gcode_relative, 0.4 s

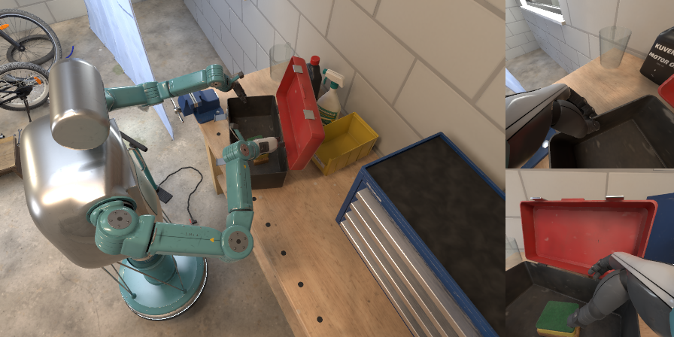R 580 -20 1056, 24 60 -76, 94 -34 3, 85, tips 15 -3 125, 21 97 126, 4 97 126. L 633 275 984, 38 -42 -82, -33 -89 31, 0, tips 16 -39 124, 21 -53 125, 4 -56 125. Camera 215 -677 2027, 24 49 -84, 90 -43 0

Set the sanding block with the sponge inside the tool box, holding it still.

T1 G91 G1 X6.6 Y-74.0 Z55.4 A7.9 B-2.8 C-14.0 S84.7
